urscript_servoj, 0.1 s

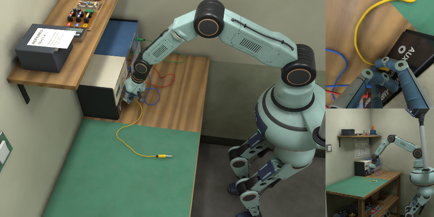R joints 17 50 83 7 19 -7, 617 -191 34, 33 -9 -94, 90 -25 35, 19, tips 0 28 102, 8 -9 137, -9 -9 138. Torso joints 278. Base. Camera 537 906 1211, -4 -66 -75, -100 9 -2
servoj([0.2897, 0.8720, 1.4559, 0.1308, 0.3340, -0.1233])
rq_move(221)
set_thumb([0.000, 0.028, 0.102])
set_index([0.008, -0.009, 0.137])
set_middle([-0.009, -0.009, 0.138])
set_torso([0.278])
set_base([0.000, 0.000, 0.0000])

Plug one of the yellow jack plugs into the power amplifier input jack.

servoj([0.2903, 0.8538, 1.5008, 0.1450, 0.3043, -0.1383])
rq_move(224)
set_index([-0.011, -0.003, 0.129])
set_middle([0.010, -0.004, 0.130])
set_base([0.000, 0.000, 0.0001])
